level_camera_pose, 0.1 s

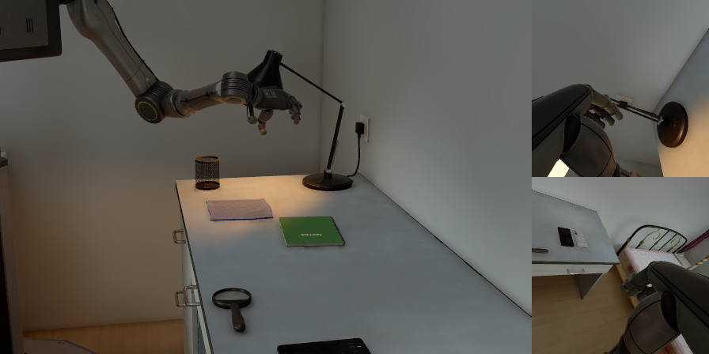R -498 265 1130, 0 100 0, 82 0 -57, 114, tips 18 -13 147, 25 124 148, 5 125 149, -15 125 145, -33 123 122. L 44 420 2122, 8 74 67, -92 31 -23, 88, tips 18 -3 148, 25 -109 149, 5 -109 149, -15 -110 145, -33 -108 129. Camera 655, 0 27 96, 100 0 0
R375566532500600500582500443114t500500500i500500500m500500500r500500500l500500500 L511605780508574567408531477088t500500500i500500500m500500500r500500500l500500500

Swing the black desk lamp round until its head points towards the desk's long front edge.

L504598779519562576407537494088l499497499
